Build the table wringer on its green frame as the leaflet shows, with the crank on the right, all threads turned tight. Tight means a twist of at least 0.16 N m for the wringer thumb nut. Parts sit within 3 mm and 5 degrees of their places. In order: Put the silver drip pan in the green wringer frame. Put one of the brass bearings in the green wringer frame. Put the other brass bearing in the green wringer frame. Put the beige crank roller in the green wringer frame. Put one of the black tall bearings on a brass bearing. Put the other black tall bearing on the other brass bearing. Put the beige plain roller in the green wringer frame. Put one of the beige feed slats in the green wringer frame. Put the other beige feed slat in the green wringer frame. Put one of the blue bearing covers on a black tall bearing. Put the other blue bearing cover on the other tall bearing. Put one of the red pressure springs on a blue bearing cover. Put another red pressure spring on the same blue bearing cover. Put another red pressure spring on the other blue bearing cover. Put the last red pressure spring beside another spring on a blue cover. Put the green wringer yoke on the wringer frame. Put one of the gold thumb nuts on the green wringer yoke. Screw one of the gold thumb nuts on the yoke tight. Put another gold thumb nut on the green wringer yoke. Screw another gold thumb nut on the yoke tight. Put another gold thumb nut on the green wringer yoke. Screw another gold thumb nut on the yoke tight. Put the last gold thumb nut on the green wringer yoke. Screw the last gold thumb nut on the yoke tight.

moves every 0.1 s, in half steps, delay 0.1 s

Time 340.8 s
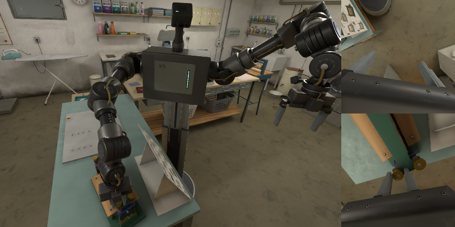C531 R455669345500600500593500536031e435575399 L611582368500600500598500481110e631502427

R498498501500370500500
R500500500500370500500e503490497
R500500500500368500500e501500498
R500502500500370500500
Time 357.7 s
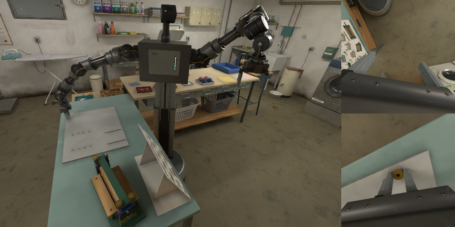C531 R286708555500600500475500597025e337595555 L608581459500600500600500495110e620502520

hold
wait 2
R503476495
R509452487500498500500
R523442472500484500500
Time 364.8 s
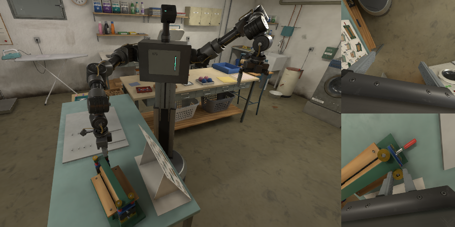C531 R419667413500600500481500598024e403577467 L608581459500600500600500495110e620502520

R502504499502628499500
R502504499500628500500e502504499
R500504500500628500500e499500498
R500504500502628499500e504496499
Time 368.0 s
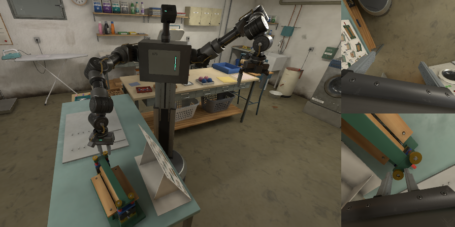C531 R419668413500600500400500493031e404570466 L608582459500600500600500495110e620502520

R500500500500370500500
R500498500499370498500e499496498
R500498500499376498479e498500501
R500500500500418500500
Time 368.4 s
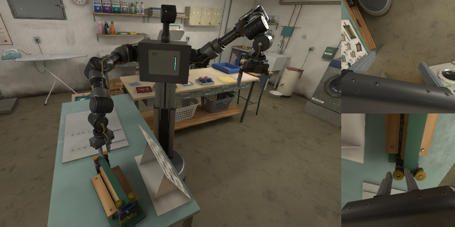C531 R419667413500600500452501412031e405569466 L608581459500600500600500495110e620502520

R500500500500462500500
hold
hold
hold
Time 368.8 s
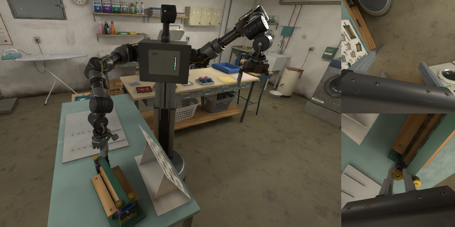C531 R419667413500600500488501401024e405569466 L608581459500600500600500495110e620502520

R501500502500500500500
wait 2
R500500500500548500500
R500500500500596500500
R500500500500626500500
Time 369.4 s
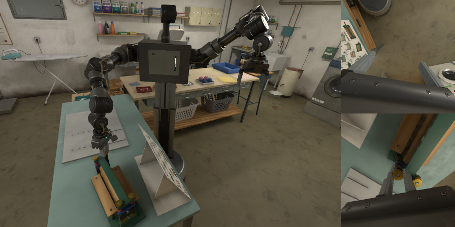C531 R419667413500600500469501405024e404570466 L608581459500600500600500495110e620502520

R500500500500626500500
R500500500500628500500
R501500502500626500500
R501500502500626500500
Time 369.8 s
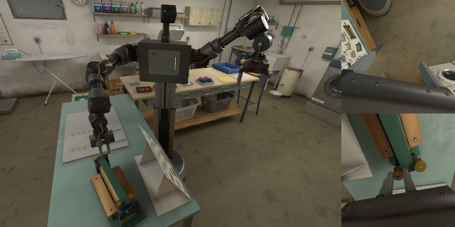C531 R419668413501600500408500462024e403575467 L608581459500600500600500495110e620502520

R501500502502628499500e502508499
R501500502502626499500
R501500502502628501500e510498497
R501500502502626499500e503498497
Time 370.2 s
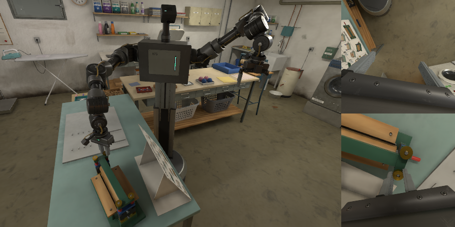C531 R419668413500600500407501536024e403578468 L608581459500600500600500495110e620502520

R501500502502626499500e501496498
R501500502502626499500e501500498
R501500502502628499500e503500497
R501500502502628499500
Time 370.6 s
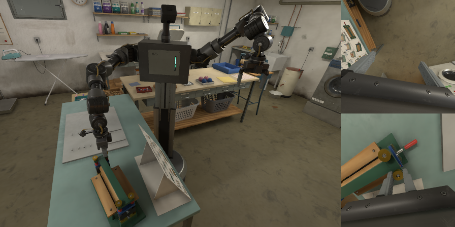C531 R419668413500600500477501597024e402577468 L608582459500600500600500495110e620502520

R501500502502628499500e503502497
R501500502502628499500e503496497
R501500502502626499500
R500500500502630499500e506502498
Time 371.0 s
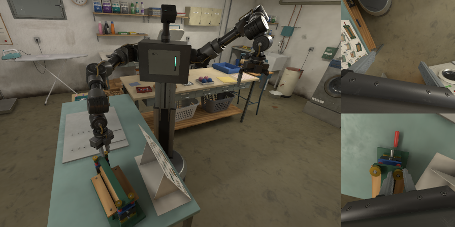C531 R419668413500600499559501581024e403577468 L608581459500600500600500495110e620502520

R500500500502628499500e506500498
R500500500502626499500e506498498
R500500500502628499500e504500501
R500500500502628499500
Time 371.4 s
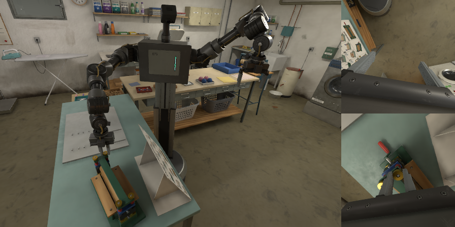C531 R419668413500600500600500508024e403578467 L608581459500600500600500495110e620502520

R500500500500620500510e501508502
R500500500500582500507
R500500500499530498500
R501500502500460500500
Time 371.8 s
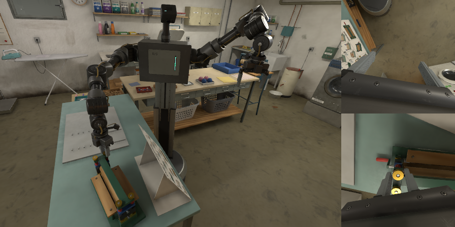C531 R419668413500600500584500445031e404579468 L608581459500600500600500495110e620502520

R499500502500404500500
R500500500500374500500
R500500500500370500500
R502500499500370500500e506470498
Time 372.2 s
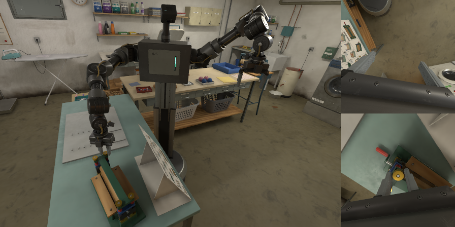C531 R419668413500600500600500502031e403577467 L608581459500600500600500495110e620502520

R500500500499370498500
R498498501499370498500
R498498501500370500500
R500500500498370501500e501490498
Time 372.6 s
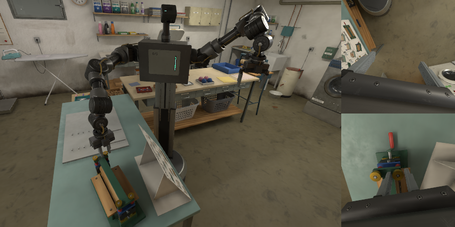C531 R419668413501600500561499579031e404572467 L608582459500600500600500495110e620502520

R500500500498370501500e498498501
R501500502499368498500e496500501
R500500500500368500500e502500501
R500500500500368500500e504500499
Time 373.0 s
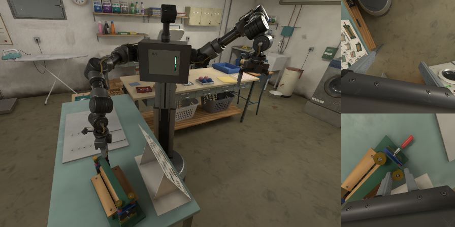C531 R419668413500600500477500597031e404570467 L608581459500600500600500495110e620502520

R500500500500370500500e502500501
R500498500499370498500e499498498
R500500500499368498500e500500500
R500500500498370499500e496500499
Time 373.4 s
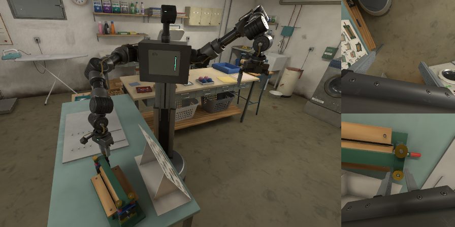C531 R419668413500600501410500544031e405570466 L608581459500600500600500495110e620502520

R500502500498368501500e500502500
R500498500498368501500e498500499
R500498500500368500500e502502499
R500500500499370498500e498500501
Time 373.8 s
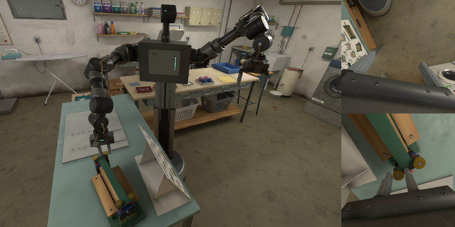C531 R419668413500600500410500457031e404570466 L608582459500600500600500495110e620502520

R500502500499370498500e500500500
R498500501500370500500e502502499
R499500502500376500479
R501500502500418500500
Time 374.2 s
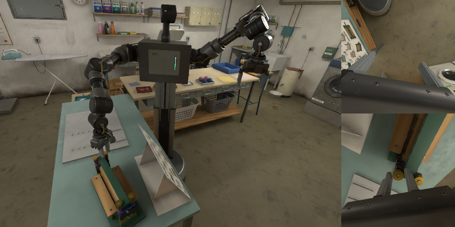C531 R419668413500600500476500403031e404570466 L608581459500600500600500495110e620502520

R500498500500462500500
hold
hold
hold
hold
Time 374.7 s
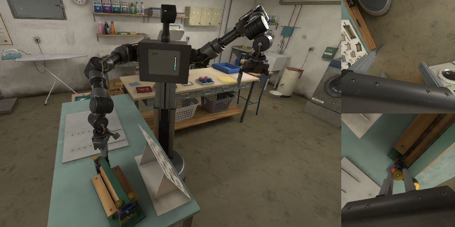C531 R419668413500600500502500400024e405569466 L608581459500600500600500495110e620502520

hold
hold
R502496501
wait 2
R502496501500548500500
R502496501500598500500
R502496501500628500500
R502496501500632500500
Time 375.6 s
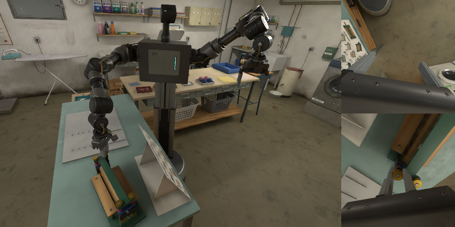C531 R419668413500600500483500401024e404571467 L608581459500600500600500495110e620502520

R502496501500632500500
R502496501500634500500
R502496501500632500500
R502496501500630500500e500512500
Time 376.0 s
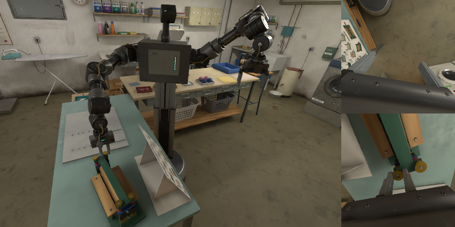C531 R419668413500600500408500461024e403576467 L608581459500600500600500495110e620502520

R502496499502630499500e506502500
R502496499502632499500e506498498
R502496499500630500500e499498498
R500496500500632500500e496498499
